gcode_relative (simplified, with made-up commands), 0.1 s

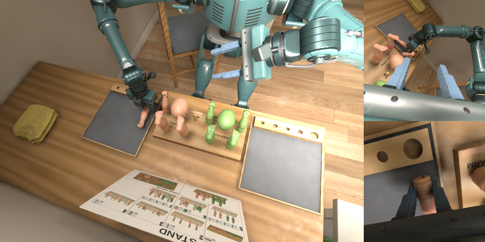R 468 -277 43, 0 0 -100, 3 100 0, 28. L 462 7 384, 0 -86 -52, -82 -30 49, 51. Base. Camera 803 59 755, -39 -21 -90, -32 95 -8

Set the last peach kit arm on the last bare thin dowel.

T1 G91 G1 X-0.3 Y1.8 Z19.1 A1.1 B-0.5 C1.0 S0.4
T2 G91 G1 X3.2 Y-2.1 Z-3.0 A0.4 B1.9 C-1.3 S50.5
